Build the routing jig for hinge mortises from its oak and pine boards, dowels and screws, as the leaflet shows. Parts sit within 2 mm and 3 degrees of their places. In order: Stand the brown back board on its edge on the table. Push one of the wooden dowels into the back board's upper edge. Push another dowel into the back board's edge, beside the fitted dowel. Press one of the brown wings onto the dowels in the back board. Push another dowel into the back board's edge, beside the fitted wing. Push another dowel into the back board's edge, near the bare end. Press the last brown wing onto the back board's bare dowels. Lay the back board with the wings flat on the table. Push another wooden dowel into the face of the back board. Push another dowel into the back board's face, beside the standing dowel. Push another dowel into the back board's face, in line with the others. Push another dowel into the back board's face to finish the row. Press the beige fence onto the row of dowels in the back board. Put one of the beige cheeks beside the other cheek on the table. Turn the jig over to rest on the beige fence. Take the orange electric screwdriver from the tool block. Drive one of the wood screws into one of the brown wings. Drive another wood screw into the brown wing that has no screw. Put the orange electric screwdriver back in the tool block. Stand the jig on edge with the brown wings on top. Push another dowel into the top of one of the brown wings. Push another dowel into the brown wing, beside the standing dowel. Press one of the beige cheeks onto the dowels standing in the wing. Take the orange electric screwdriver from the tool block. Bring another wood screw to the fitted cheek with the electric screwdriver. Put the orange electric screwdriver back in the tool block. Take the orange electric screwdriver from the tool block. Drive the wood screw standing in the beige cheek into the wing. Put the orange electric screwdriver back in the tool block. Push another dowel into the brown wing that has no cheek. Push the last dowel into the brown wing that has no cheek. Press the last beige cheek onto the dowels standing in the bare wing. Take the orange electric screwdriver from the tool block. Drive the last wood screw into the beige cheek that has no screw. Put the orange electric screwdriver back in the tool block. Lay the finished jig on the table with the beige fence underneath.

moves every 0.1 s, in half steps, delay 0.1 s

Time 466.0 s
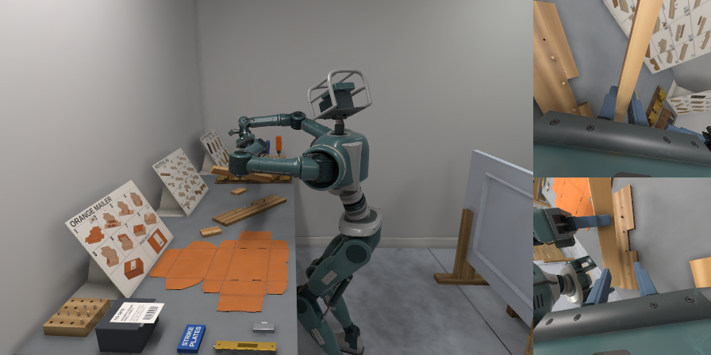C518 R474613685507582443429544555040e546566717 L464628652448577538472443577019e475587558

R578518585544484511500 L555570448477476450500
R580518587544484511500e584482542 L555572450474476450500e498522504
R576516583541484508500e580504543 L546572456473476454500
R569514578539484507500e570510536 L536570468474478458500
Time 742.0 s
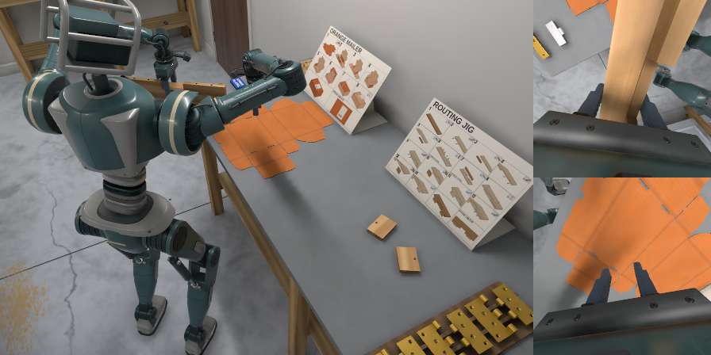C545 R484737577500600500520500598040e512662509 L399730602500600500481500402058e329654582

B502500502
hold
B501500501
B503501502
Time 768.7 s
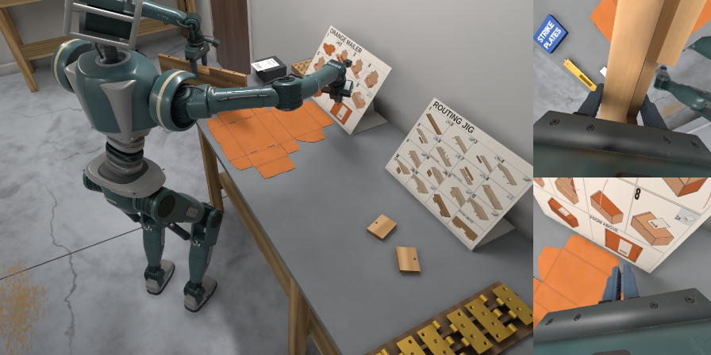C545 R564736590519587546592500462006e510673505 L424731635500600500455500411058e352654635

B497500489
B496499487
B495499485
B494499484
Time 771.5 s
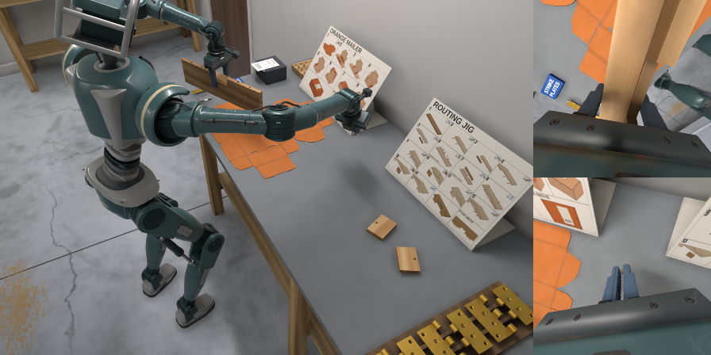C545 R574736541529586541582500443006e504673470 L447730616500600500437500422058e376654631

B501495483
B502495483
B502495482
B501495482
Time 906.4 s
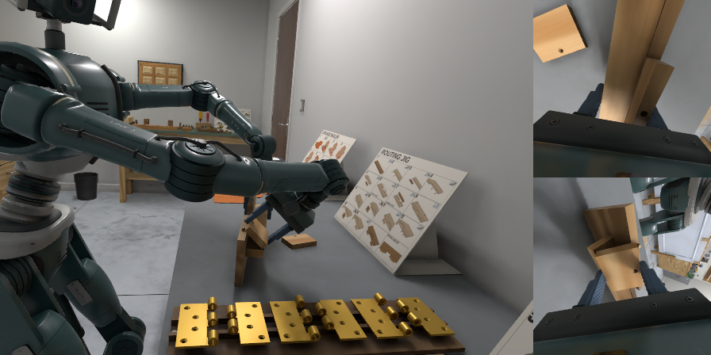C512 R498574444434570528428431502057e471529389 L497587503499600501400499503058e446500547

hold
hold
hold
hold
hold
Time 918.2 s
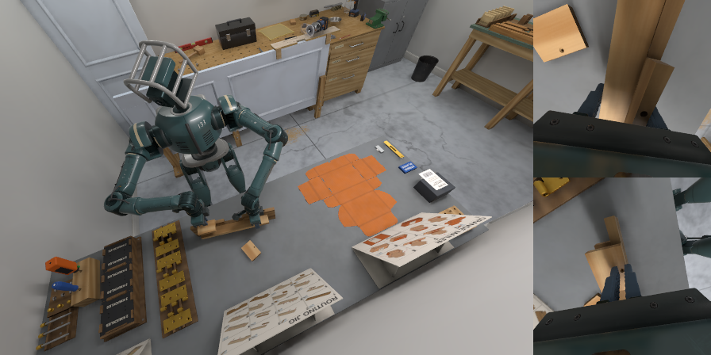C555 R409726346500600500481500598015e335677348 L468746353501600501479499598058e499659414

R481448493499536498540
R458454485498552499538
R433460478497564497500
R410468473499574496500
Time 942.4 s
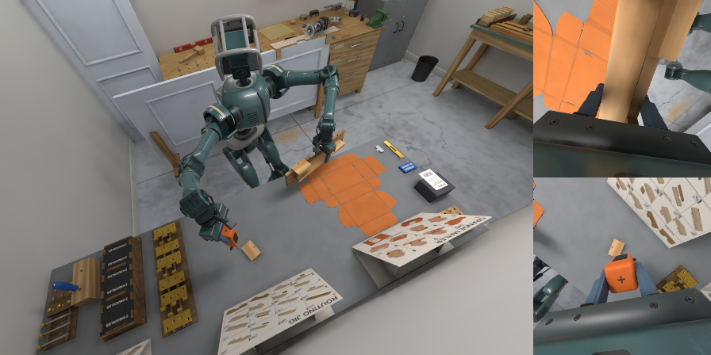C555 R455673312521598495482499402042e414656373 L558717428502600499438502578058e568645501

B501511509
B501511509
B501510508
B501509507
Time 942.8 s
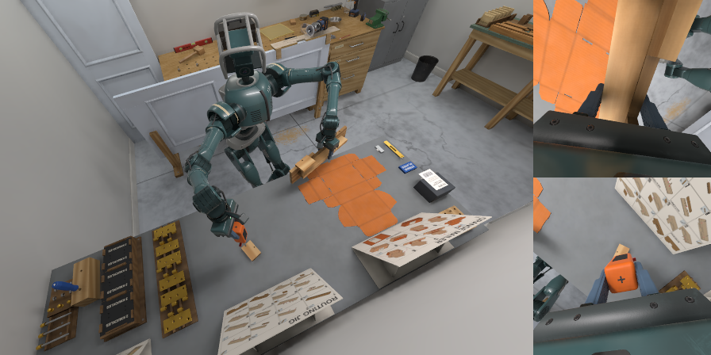C555 R463673315521598496484499401042e421656375 L563717434502600499435502576058e572645507

B500508507
B500507506
B500506505
B501505504
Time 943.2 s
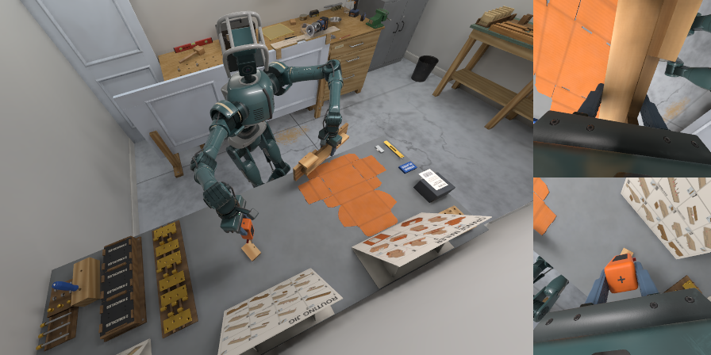C555 R469673317521598496486499401042e426656377 L566717438502600499434502575058e574645512

B500503503
B500502501
hold
B500502501
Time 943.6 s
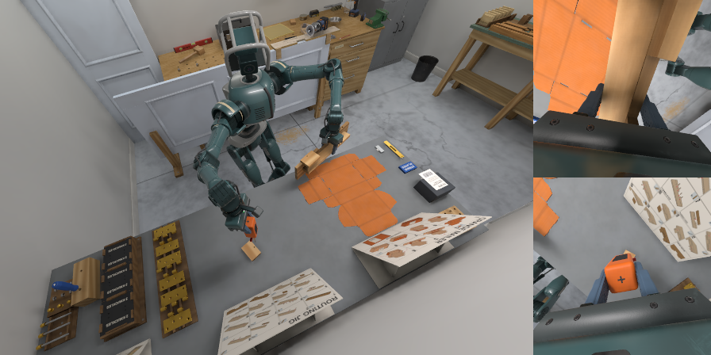C555 R472673319521598496487499401042e428656378 L568717441502600499433502575058e575645514

B500503503
B501505504
B501506505
B501507506
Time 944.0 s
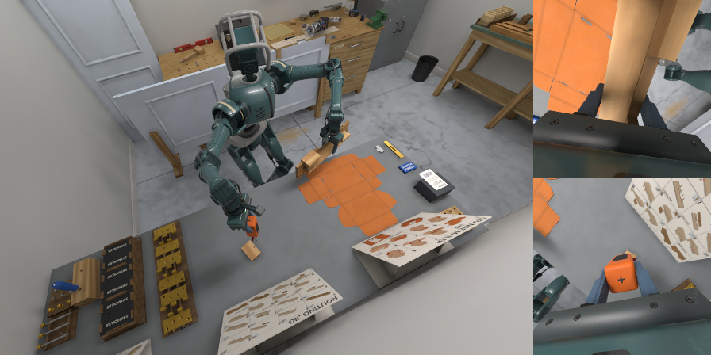C555 R474673320521598496488499401042e429656379 L569717442502600499433502574058e575645516

B500508507
B500509508
B501510508
B501511509
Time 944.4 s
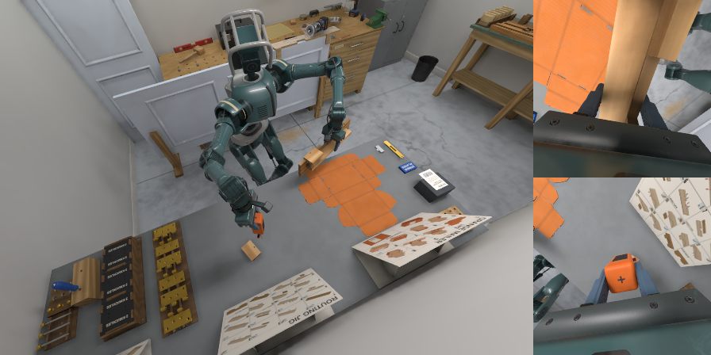C555 R480673323521598497490499401042e434656380 L573717447502600499431502573058e577645521

B501511509
B501510509
B501510508
B500510508
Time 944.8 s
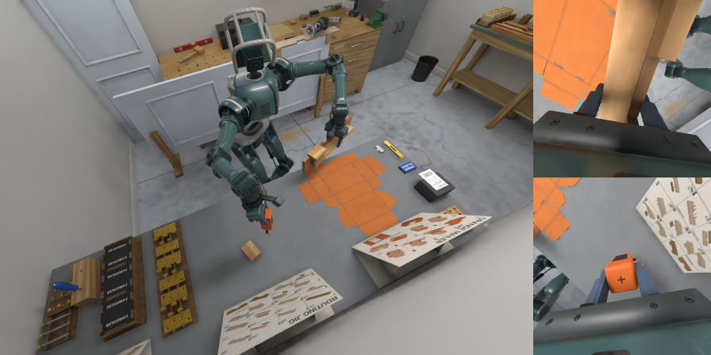C555 R488672327521598497492499400042e440656383 L577717453502600499430502571058e580645527

B500509508
B500508507
B501507506
B501506504
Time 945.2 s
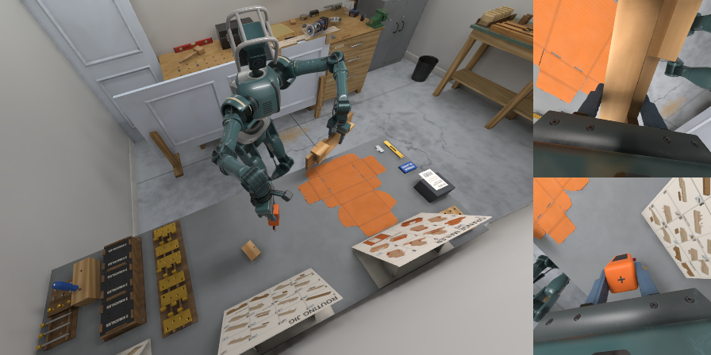C555 R494672330521598498495499400042e446656386 L581717459502600499428502569058e582645533

B501504503
B500503502
hold
B500502502
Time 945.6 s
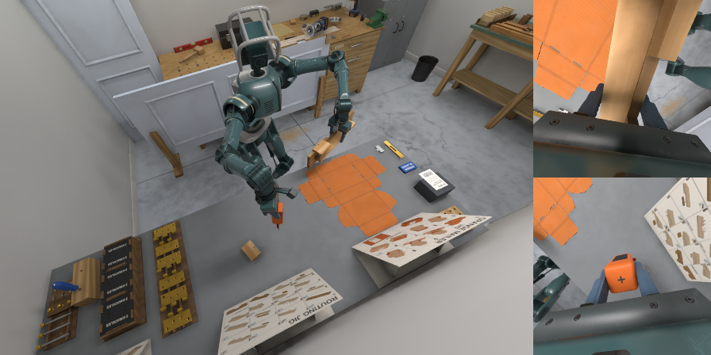C555 R498673332521598498496499400042e448656387 L583717462502600500427502569058e583645535

B500504504
B500504504
hold
B501501501
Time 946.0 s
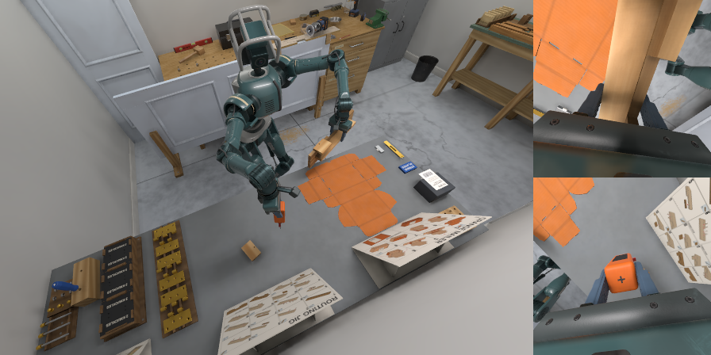C555 R500673333521598498496499400042e450656388 L584717464502600500427502568058e584645537

B503501502
B504501503
B505501504
B506502505
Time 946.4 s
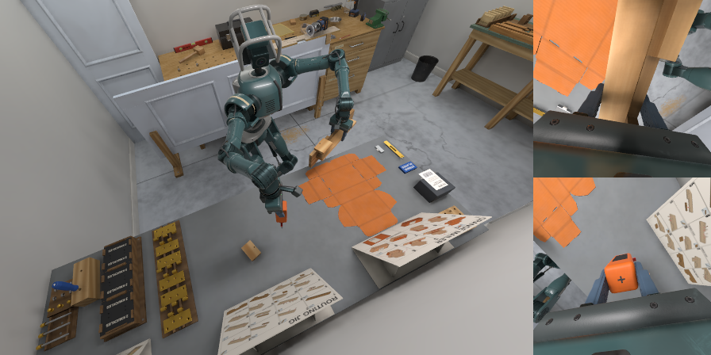C555 R502673333521598498497499400042e452656387 L585717464502600500426502568058e585645538

B508503506
B509503507
B509503508
B509503508
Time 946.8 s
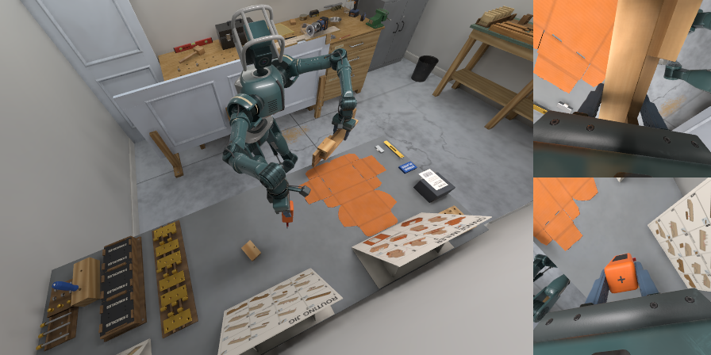C555 R508673333521598498499499400042e457656386 L589717465502600500425502566058e588645539

B510503508
B510503508
B510503509
B510503509
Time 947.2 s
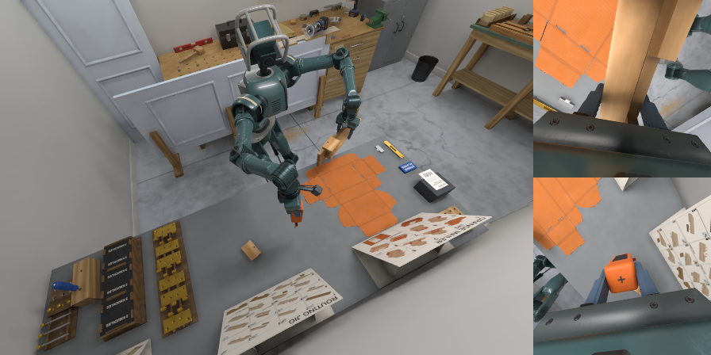C555 R516673333522598499501499400042e465656385 L594717467502600500424502565058e591645540

B510503508
B509503507
B508502507
B507502506
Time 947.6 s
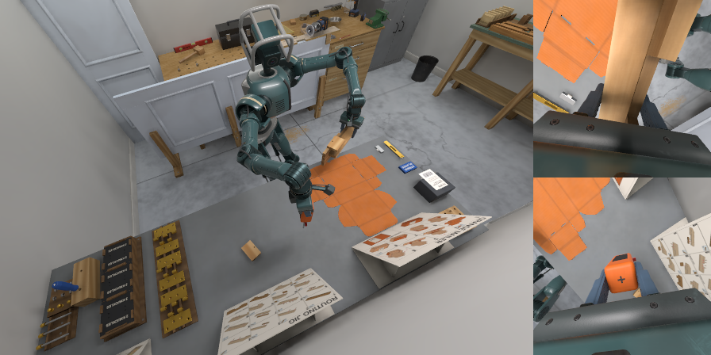C555 R525673333521598499503499400042e472656384 L600717469502600500422502563058e595645542

B507502505
B505502504
B504501503
B502500502
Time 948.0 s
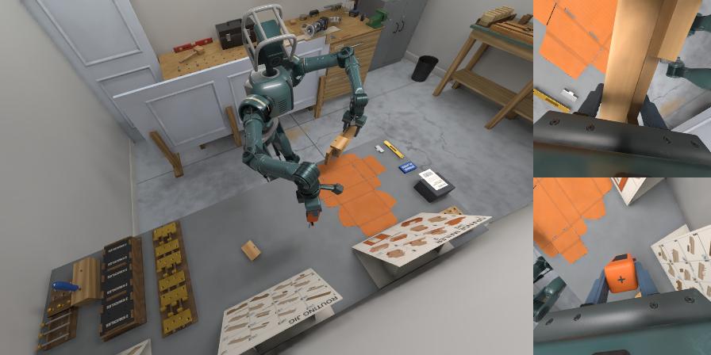C555 R531673333521598500505499400042e477656383 L604717470502600500421502561058e597645543

hold
B501500501
B502501502
B504502503
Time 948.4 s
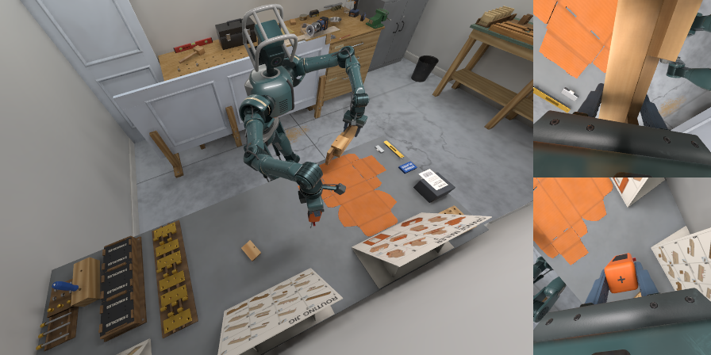C555 R532673333522598500505499400042e478656383 L604717470502600500421502561058e598645544

B505502504
B507502505
B508502507
B509502507
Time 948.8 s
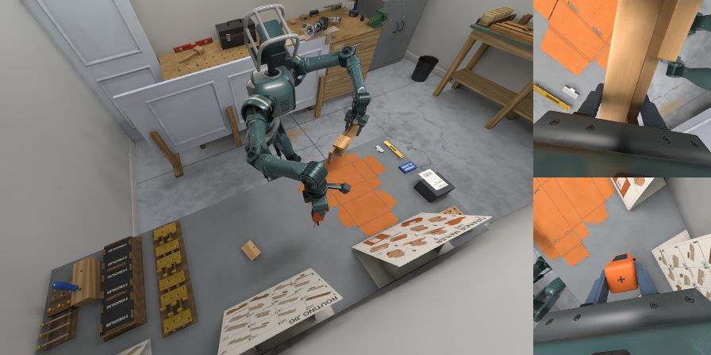C555 R537673333522598500507499400042e482656382 L607717471502600500420502560058e600645545

B509503508
B509503508
B510503508
B510503508
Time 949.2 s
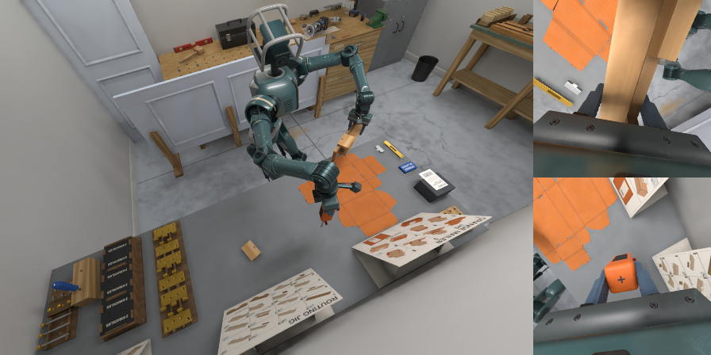C555 R545673334521598501509499400042e489656382 L612717473502600500419502558058e603645546

B510503508
B509503508
B509503507
B507502506
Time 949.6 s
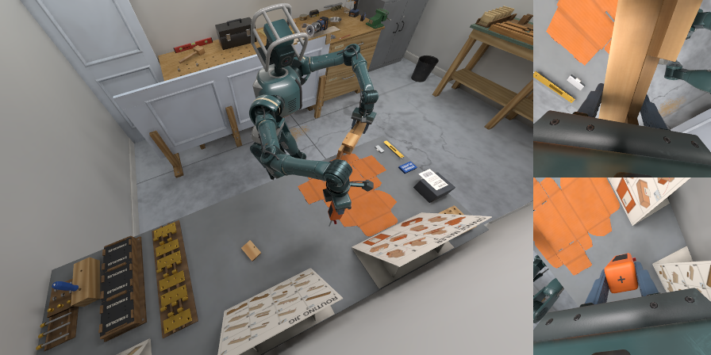C555 R553673334521598501511499401042e496656381 L617717476502600500417502556058e606645548

B506502505
B505502505
hold
B502500502
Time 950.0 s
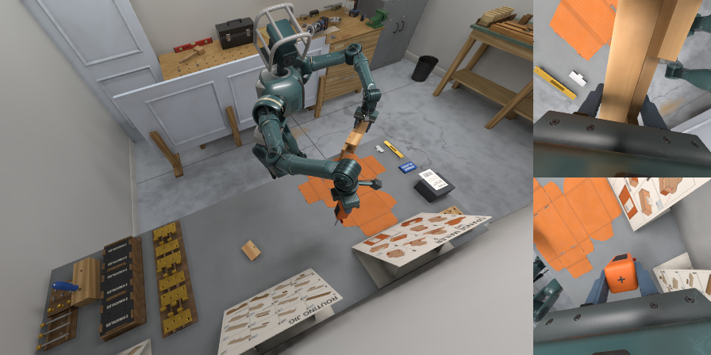C555 R559673335521598502513499401042e501656381 L621717477502600500416502555058e609645550

hold
B502500501
B502501502
B504502503
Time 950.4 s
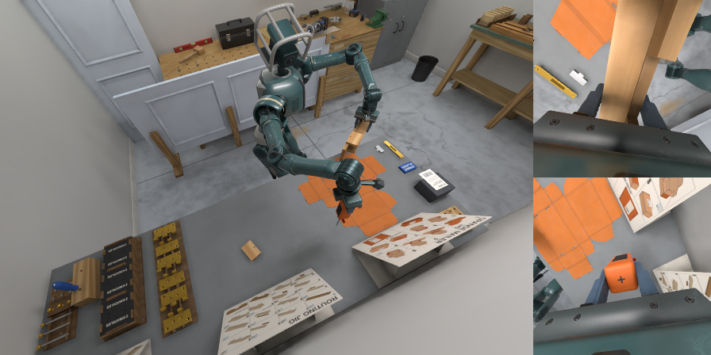C555 R561673335521598502513499401042e503656380 L622717477502600500416502555058e609645550

B506502505
B507502506
B508502507
B509503507
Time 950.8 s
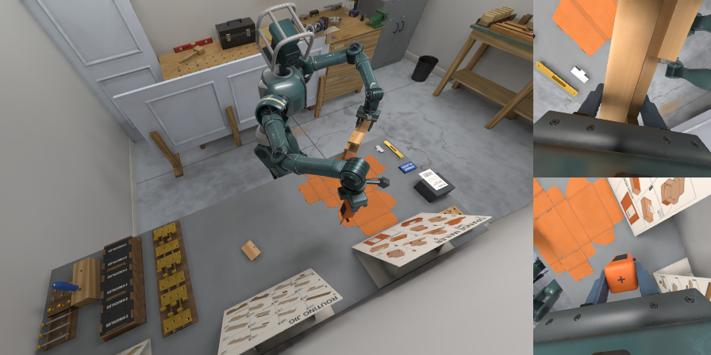C555 R565673336521598502515499401042e507656380 L625717479502600500416502554058e611645551

B509503507
B509503508
B510503509
B511503509
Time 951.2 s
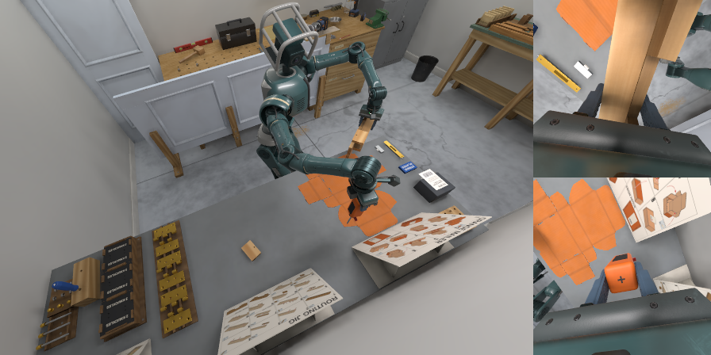C555 R573673337521598502517499401042e513656380 L629717481502600500414502552058e614645553

B510503508
B510503508
B509503507
B508502507
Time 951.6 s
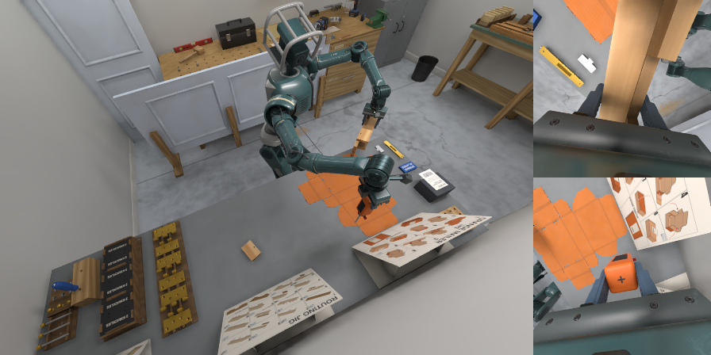C555 R582673338521598503519499402042e521656380 L635717484502600500413502550058e618645556

B507502506
B506502505
B505502504
B504501503
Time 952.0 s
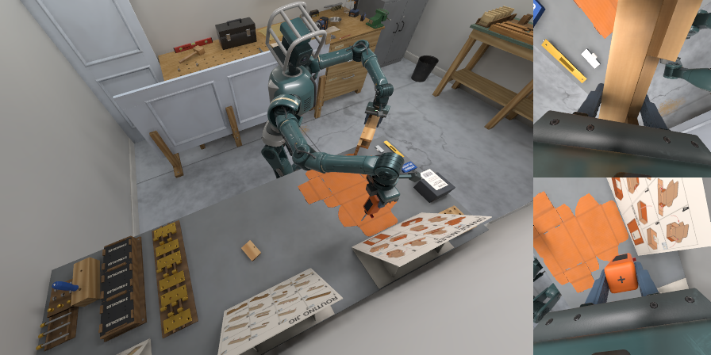C555 R589673339521598503521499402042e527656380 L638717486502600500412502548058e620645558

hold
hold
B501500501
B502501502
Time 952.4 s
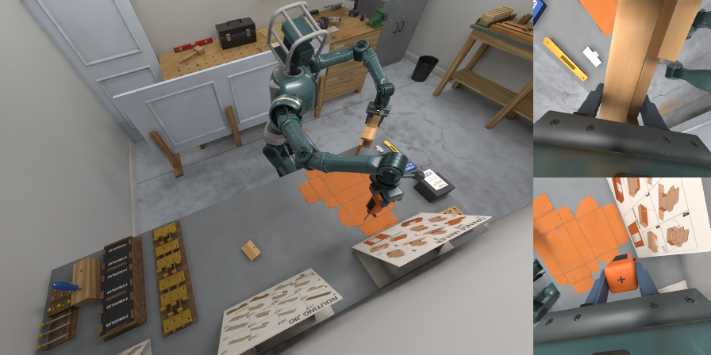C555 R591673340521598503521499402042e529656380 L640717487502600500412502548058e621645558

B504502504
B505502505
B507502505
B508502506
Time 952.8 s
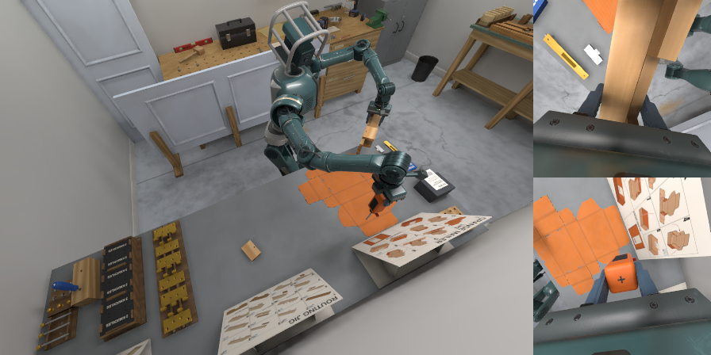C555 R594673340521598504522499403042e532656380 L641717488502600500412502547058e622645559

B509502507
B509503508
B509503508
B510503508
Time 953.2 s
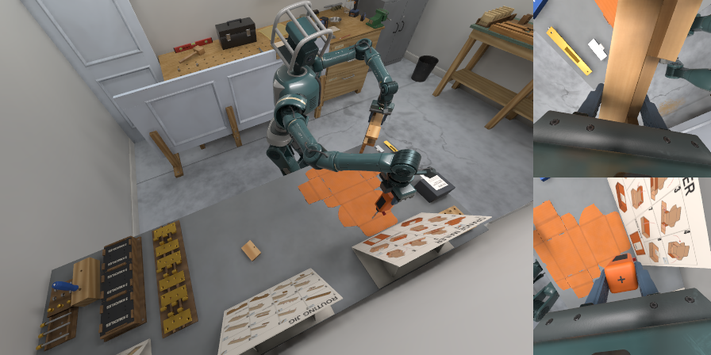C555 R601673342521598504524499403042e538656380 L645717490502600500411502545058e625645561

B510503508
B510503508
B510503509
B509503508
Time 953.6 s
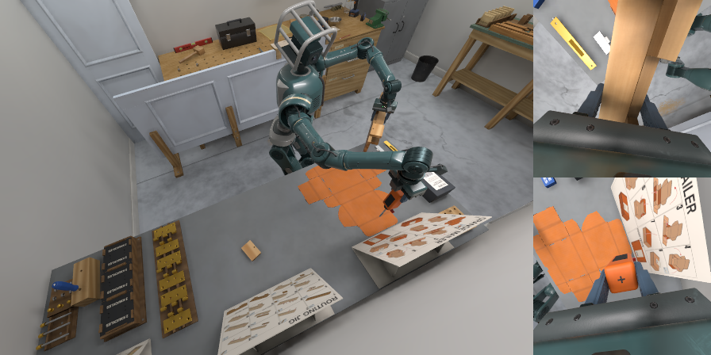C555 R609673344521598505527499404042e545656381 L650717493502600500410502543058e628645564

B508503507
B508502506
B507502505
B505502504
